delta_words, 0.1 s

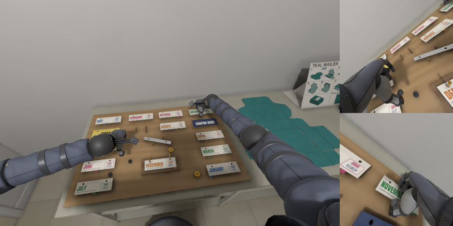R 190 677 633, 0 100 0, -13 0 99, 27, tips 16 18 107, 16 75 108, 6 44 73, -10 40 65, -21 39 59. L -216 591 333, 2 100 1, 12 0 -99, 37, tips 15 -11 113, 15 -83 114, 6 -43 74, -10 -40 66, -22 -39 59. Base. Camera 1549, 0 73 68, 100 0 0

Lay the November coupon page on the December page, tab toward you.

R right 0 close 3t500502499i500498499m500500498r500500498l500500498 L left 52 down 6 away 14 tipaway 0 close 1t500500500i500500500m500500500r500501499l500500500 B500500500
